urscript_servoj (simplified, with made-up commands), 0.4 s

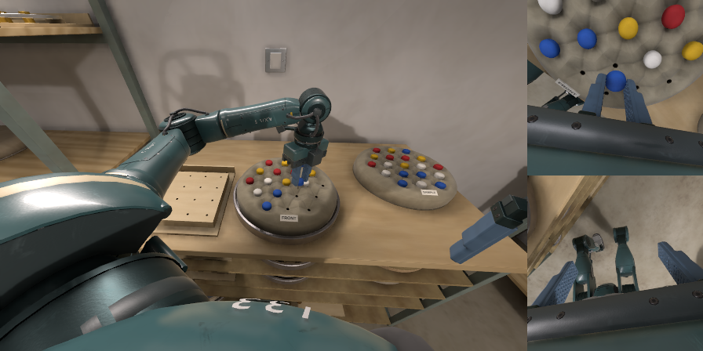R joints 118 44 -87 122 -61 98 -99, 323 -141 272, 0 0 -100, 0 -100 0, 110. L joints 81 42 -73 100 -94 103 -57, 470 193 142, -1 0 -100, 92 -39 -1, 26. Torso joints 361. Base. Head 36 40. Camera 98 50 479, 62 45 -64, 59 -80 0
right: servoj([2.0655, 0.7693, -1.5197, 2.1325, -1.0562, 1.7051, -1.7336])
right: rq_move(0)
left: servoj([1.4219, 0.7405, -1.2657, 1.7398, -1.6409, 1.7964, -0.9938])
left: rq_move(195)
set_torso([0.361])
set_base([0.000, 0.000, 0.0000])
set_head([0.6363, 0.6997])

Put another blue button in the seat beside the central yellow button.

left: servoj([1.4010, 0.7447, -1.2736, 1.7439, -1.6583, 1.7748, -0.9975])
left: rq_move(255)
set_base([0.000, 0.000, -0.0001])
